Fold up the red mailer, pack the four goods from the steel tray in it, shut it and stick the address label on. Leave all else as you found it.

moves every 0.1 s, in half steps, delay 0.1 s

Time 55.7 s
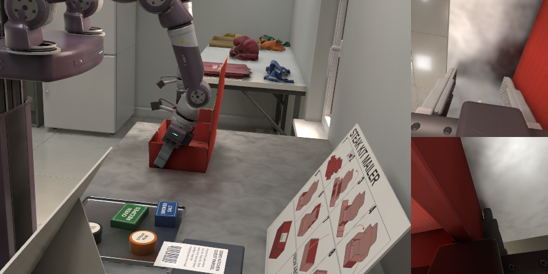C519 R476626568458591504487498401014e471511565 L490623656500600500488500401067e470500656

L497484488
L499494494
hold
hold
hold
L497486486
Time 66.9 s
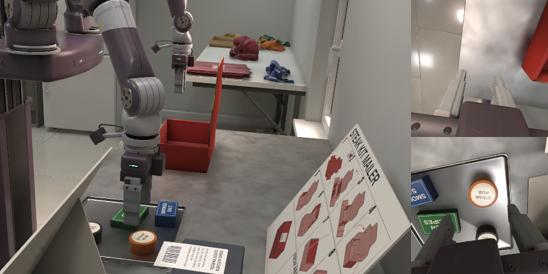C519 R476611464498600501489501401081e444507502 L485595658500600501489501401040e455474657

hold
hold
R500498502
hold
R500512500
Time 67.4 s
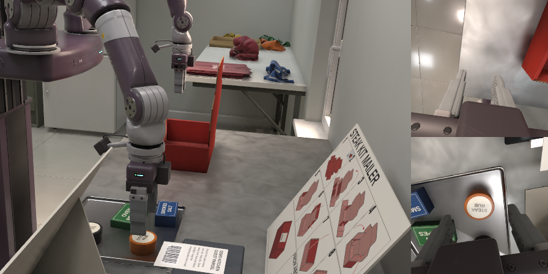C519 R478613462500600500490500401081e445509502 L484595658500600501489501401040e455474657

R498538500
R498550500
R500544502500500498500
R500528502
R499510502
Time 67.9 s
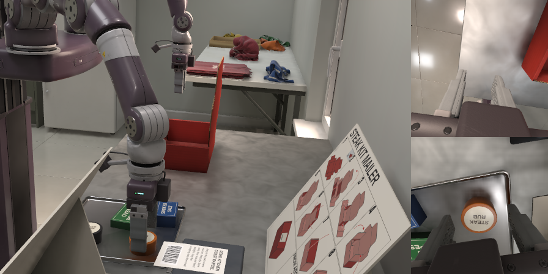C519 R478623462500600500490500401081e446518501 L485595658500600501489501401040e455474657

hold
R498496500
R498498500500500500465
hold
hold
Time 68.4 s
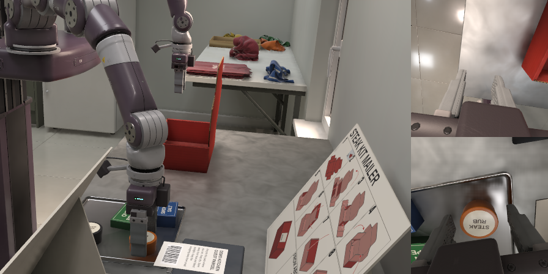C519 R478624462500600500490500401052e446520501 L485595658500600501489501401040e455474657

hold
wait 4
R499494502
hold
hold
hold
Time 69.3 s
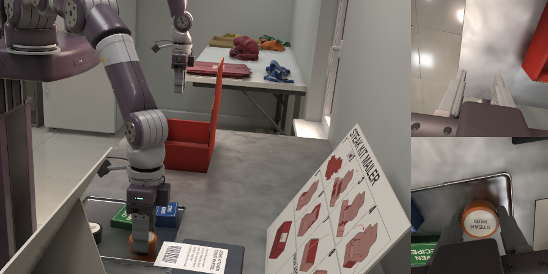C519 R478624462500600500490500401052e446519501 L485595658500600501489501401040e455474657

R501446512
R501400529
R502410569
R508448609
R510472627
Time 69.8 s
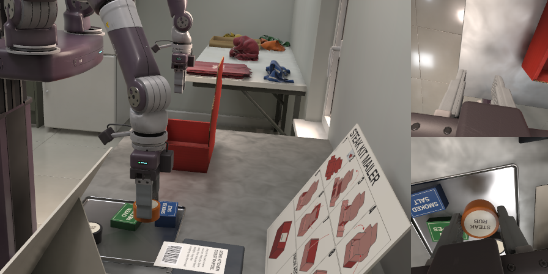C519 R479608475501600499490499401052e447498509 L484595658500600501489501401040e455474657

R510480629
R508484630
R509484632
R509484632
R509484632
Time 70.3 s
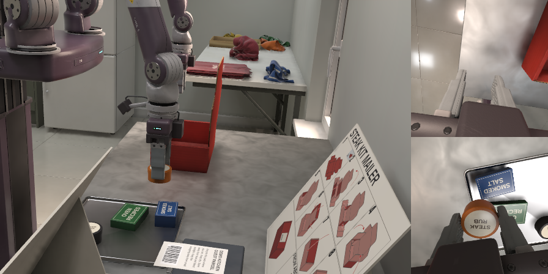C519 R482604507500600499490499401052e451488524 L485595658500600501489501401040e455474657

R509484632
R507484632
R507486632
R504490631
R502494631
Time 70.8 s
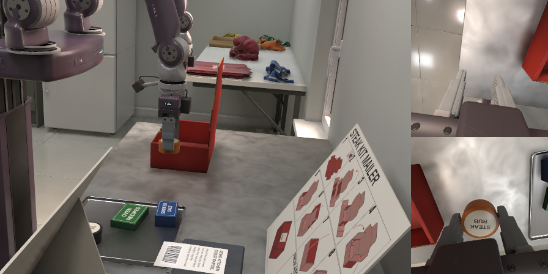C519 R485600545500600499490499401052e455480551 L485595658500600501489501401040e455474657

R500496631
R499498632
R499498632
R500498631
R500498631
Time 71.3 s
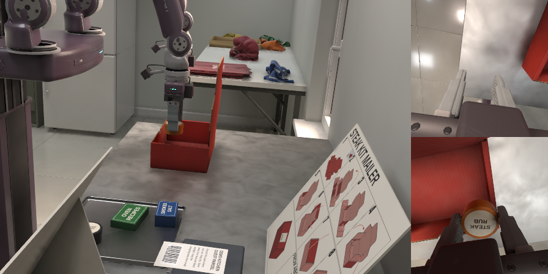C519 R486600581500600498490499401052e455480575 L485595658500600501489501401040e455474657

R498498630
R499504626
R497538601
R499572572
R499590537504502499500
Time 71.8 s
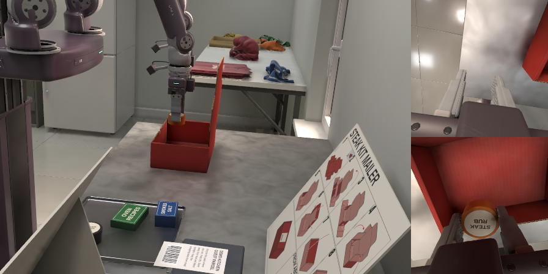C519 R486608610500600498490498401052e455491594 L484595658500600500489500401040e455474657

R498590511
R498570499
R497544497500500498514
R496522499500500500511
hold
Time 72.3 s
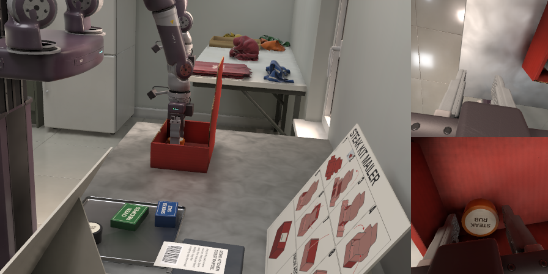C519 R487624611500600499489499401066e459504597 L485595658500600500489500401040e455474657

hold
hold
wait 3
R497500497
R497500495
hold
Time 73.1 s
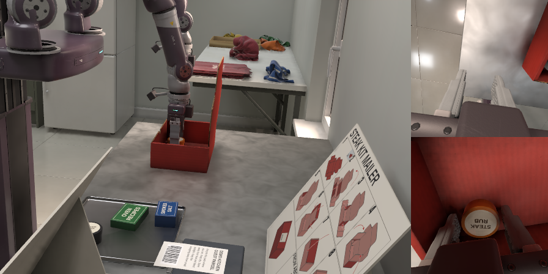C519 R486625611500600500489500401063e459505597 L485595658500600500489500401040e455474657

R500498498
hold
R498490499
R498444499
R497396495
R493388469
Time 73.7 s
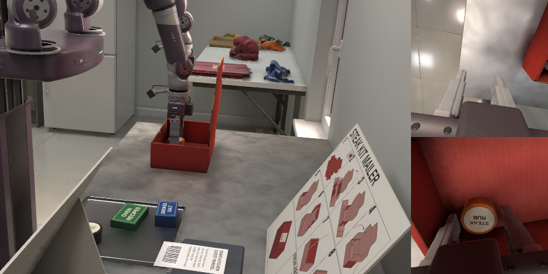C519 R486620611500600500489500401063e458501596 L485595658500600500489500401040e455474657

R490406439
R487446404
R486482380
R483500370498500500500
R481502369e512486421 Le498500500
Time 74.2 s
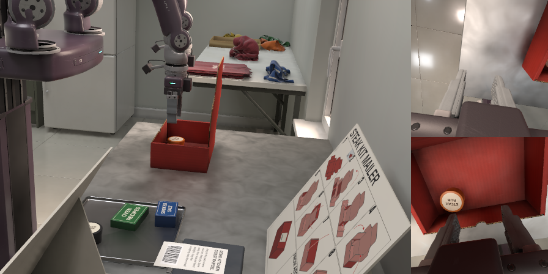C519 R484600592500600500489500401063e454481581 L485595658500600500489500401040e455474657

R479502369e511488417
R479504369498500500517
R479506369
R477506370
R473508371
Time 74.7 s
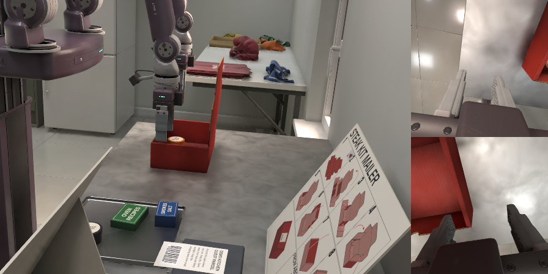C519 R479602557500600501489501401080e455479558 L485595658500600500489500401040e455474657

R466510373
R458512374
R454516375
R452516378
R452516378
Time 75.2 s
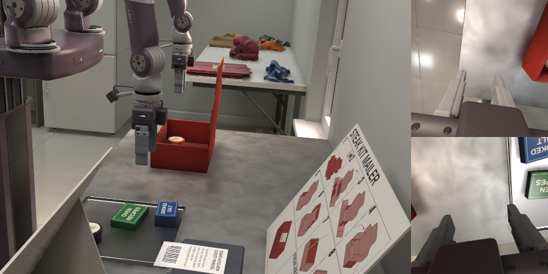C519 R470605523500600501489501401080e450482533 L485595658500600500489500401040e455474657

R452516378
R452516378
R453516380
R453516380
R452516378
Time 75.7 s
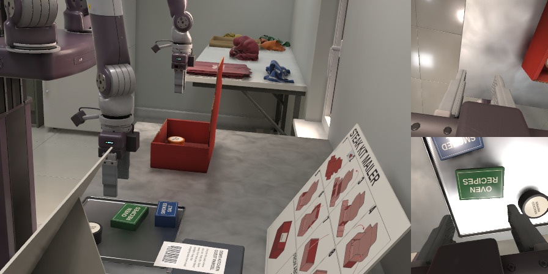C519 R458610490500600501489502401080e439489511 L485595658500600500489500401040e455474657

R455514387
R471508431
R488502476
hold
hold
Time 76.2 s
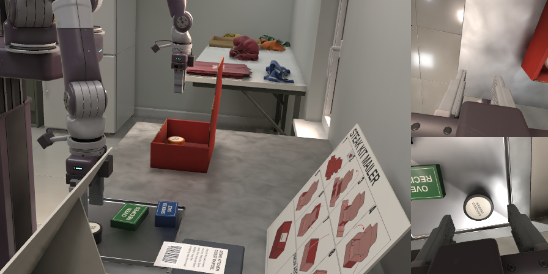C519 R450613467500600501489501401080e431497499 L484595657500600501489501401040e455474657

hold
hold
hold
R499498502
hold
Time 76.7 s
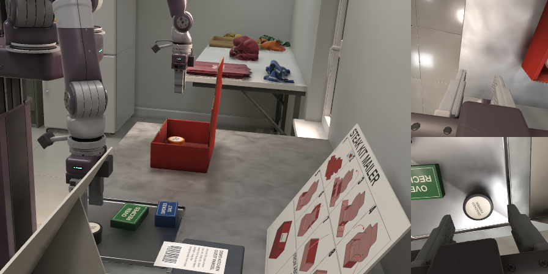C519 R450613468500600500489500401080e431497499 L485595658500600501489501401040e455474657

hold
hold
R499524502
R499550504
R500550502
R500536502498500499500
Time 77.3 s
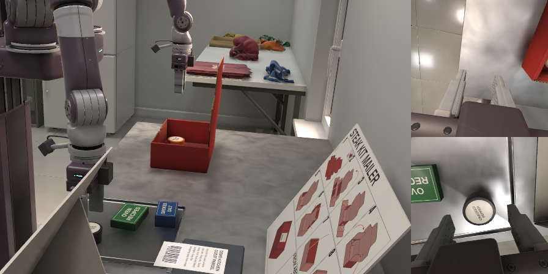C519 R450619468500600501489501401080e432502498 L484595658500600501489501401040e455474657

R499518502
hold
hold
R499498502500500500465
hold
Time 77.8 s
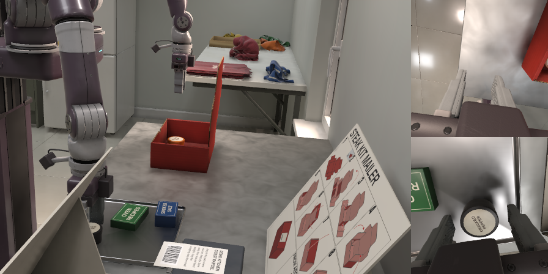C519 R450624468500600500489500401080e433506497 L484595658500600501489501401040e455474657

hold
hold
hold
R498496500500500498492
hold
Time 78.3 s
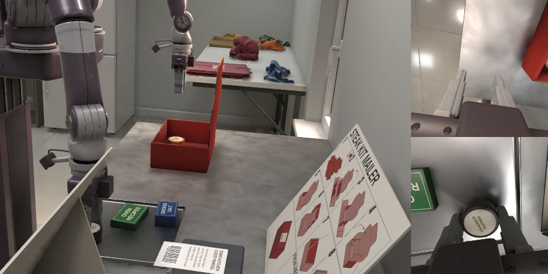C519 R450624468500600500489500401052e433506497 L485595658500600501489501401040e455474657

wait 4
R501496504
hold
R499496502
hold
hold
R502446510
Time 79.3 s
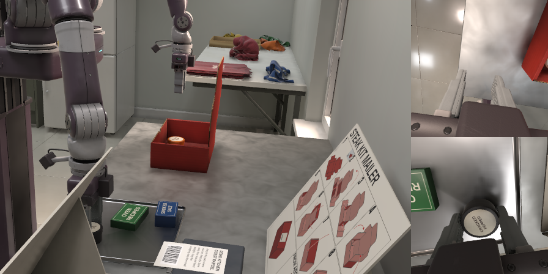C519 R450624468501600500489500401052e433506497 L485595658500600501489501401040e455474657

R508400525
R520412565
R532450601
R542472615502498501500
R543480619
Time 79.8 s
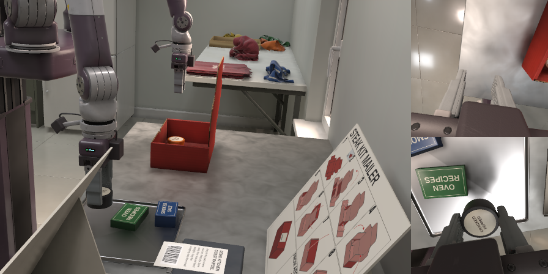C519 R456607484501600499489499401052e438487511 L484595658500600501489501401040e455474657

R541484622
R542484624
R542484624
R540484624
R542484624
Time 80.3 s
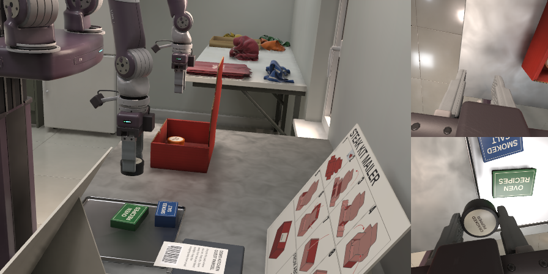C519 R468603516500600499490499401052e448480532 L485595658500600501489501401040e455474657

R541484622
R537486623
R532490626
R524492628
R518494629
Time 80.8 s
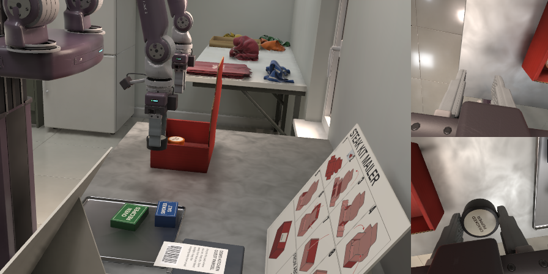C519 R477600546500600498490498401052e453478551 L485595658500600501489501401040e455474657

R517496630504500501500
R513504624
R510538601
R507574570
R503590536
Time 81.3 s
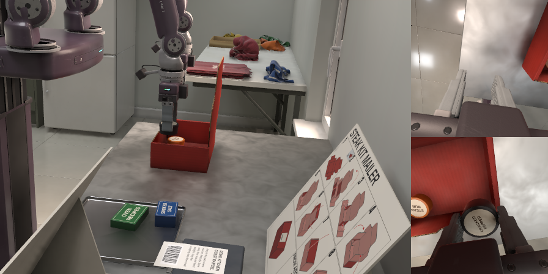C519 R482603578499600499490499401052e456481573 L484595658500600501489501401040e455474657

R498588511
R496568499
R498544499501500498514
R498522500500500498511
hold
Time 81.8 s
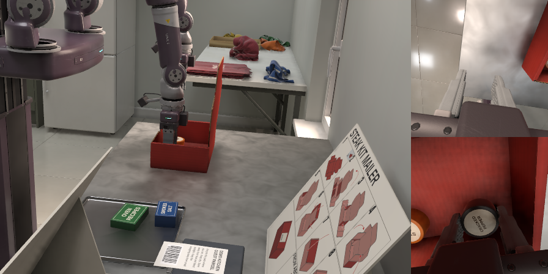C519 R483624582499600500490500401065e463500578 L485595658500600501489500401040e455474657

hold
hold
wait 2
R498500499
R497500497
hold
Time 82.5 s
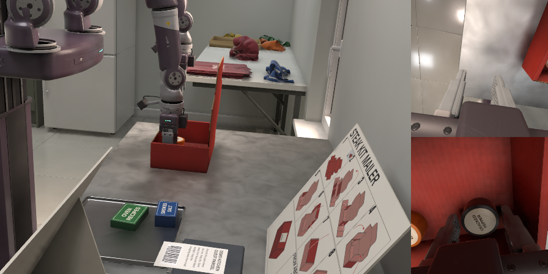C519 R483624582500600500490500401063e463500578 L485595658500600500489500401040e455474657

hold
hold
R499442504
R499388504
R496386474
R495412435500496500500
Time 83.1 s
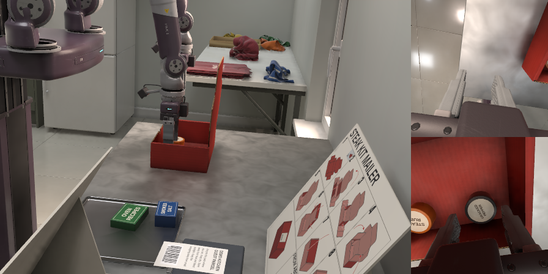C519 R483609582501600500490500401063e457485575 L485595658500600500489500401040e455474657

R496454396500474502500
R494490372499450502508
R492508362498438500500
R488510363498436500500
R480512365498438500500
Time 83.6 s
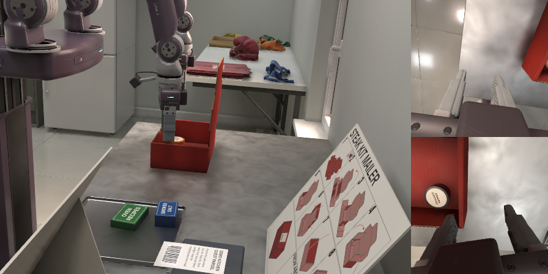C519 R482602555500600501521501402071e455480557 L485595658500600500489500401040e455474657

R474516366498438499500
R468522368496436499500
R465524369496436499500
R463524369496438501500
R461524370496438501500
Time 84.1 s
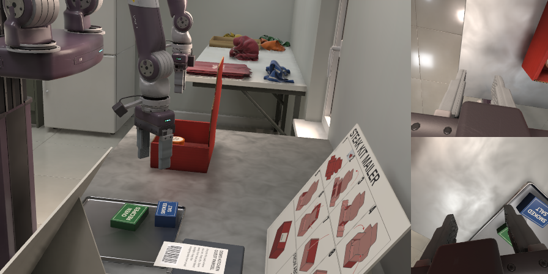C519 R475607520501600501573501431071e452485531 L485595658500600500489500401040e455474657

R461526370496436501500
R465522379496440499500
R476514426498464499500
R490502474498488500500
R495498497
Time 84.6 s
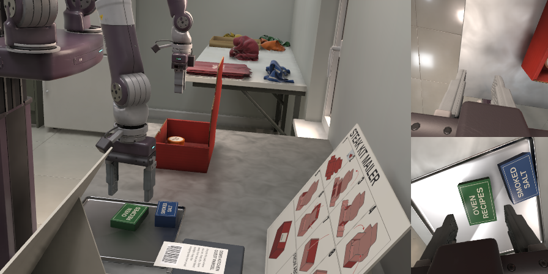C519 R467613489500600502597500476071e444494512 L484595657500600501489501401040e455474657

hold
hold
hold
R499498502
hold
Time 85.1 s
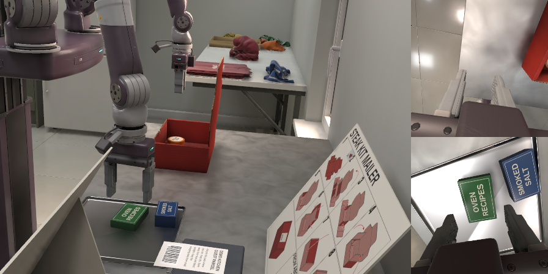C519 R467613489500600501597500477071e444494512 L485595658500600501489501401040e455474657

hold
hold
R499530504
R499562506
R501564506498500499500
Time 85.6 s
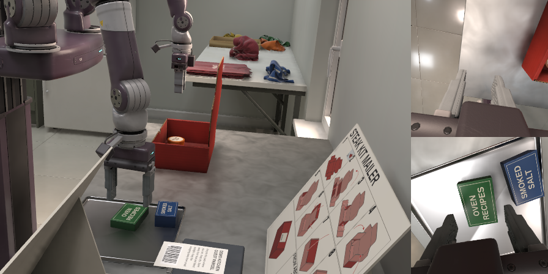C519 R467620489500600501597501477071e446500511 L484595658500600501489501401040e455474657

R501548506
R499524504
hold
hold
R499498502500500500478
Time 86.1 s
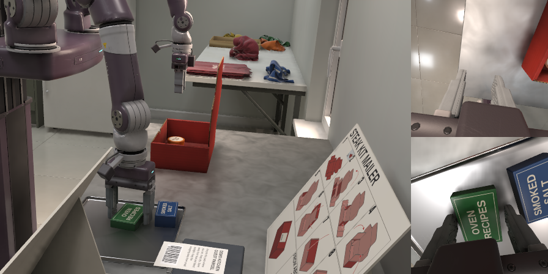C519 R467627490500600500597500477071e447506510 L484595658500600501489501401040e455474657

hold
hold
hold
hold
R498498500500500500493
R498498500500500500504
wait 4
R503444512500504500500
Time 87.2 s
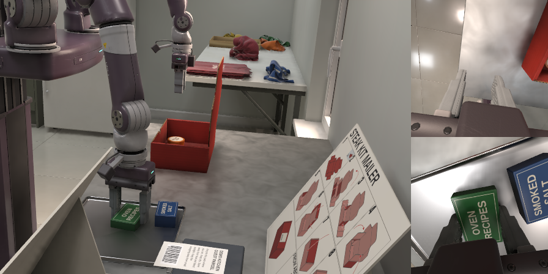C519 R467627490500600500597500477055e447506510 L485595658500600501489501401040e455474657

R507396529500512500500
R516408568500530500500
R526444607502548500500
R532466624502554500500
R533474628504556501500
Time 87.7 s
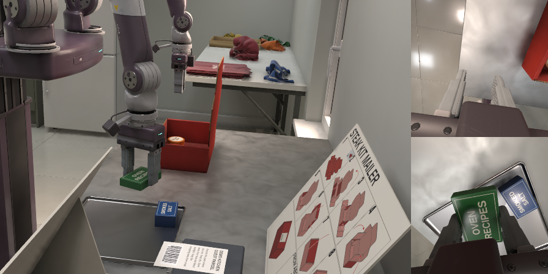C519 R472609507501600498587499451055e448489522 L484595658500600501489501401040e455474657

R531476630504556501500
R531476630504556499500
R533478630504556499500
R533482630502556500500
R535488629502556500500
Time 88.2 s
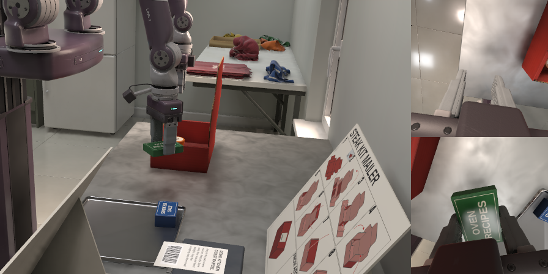C519 R481603541500600499551499414055e455482546 L484595658500600501489501401040e455474657

R537494629504556499500
R537496631504556499500
R537498629504554499500
R539496628504546499500
R536502625504534499500
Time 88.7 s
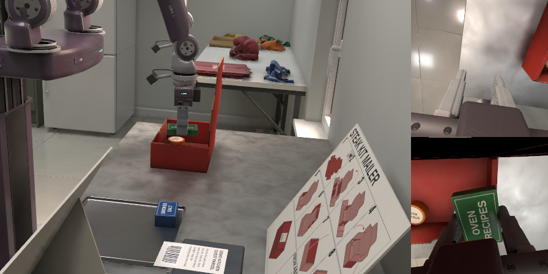C519 R492602576500600499501499400055e458483569 L485595658500600501489501401040e455474657

R533532605502518500500
R529566579502506500500
R518588543
R509592512
R502574500
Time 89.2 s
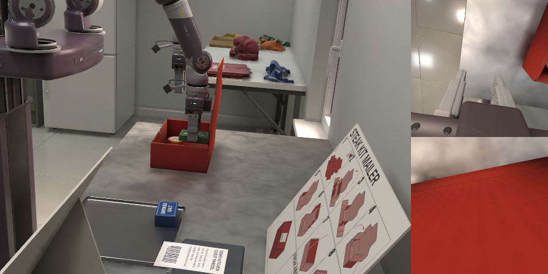C519 R500617597499600499490499401055e463499585 L485595658500600500489500401040e455474657

R498548499501500498515
R498522499501500498511
R498506499
hold
hold
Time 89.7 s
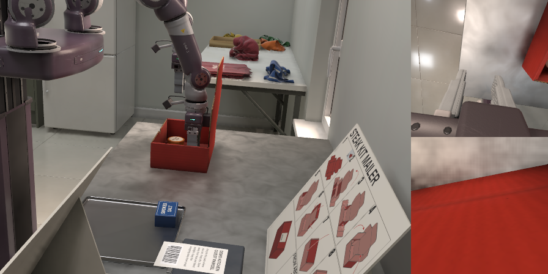C519 R500627597500600500490500401066e466510586 L485595658500600500489500401040e455474657

hold
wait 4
R496444499
R491390496
R483378479
R475396455500504500500
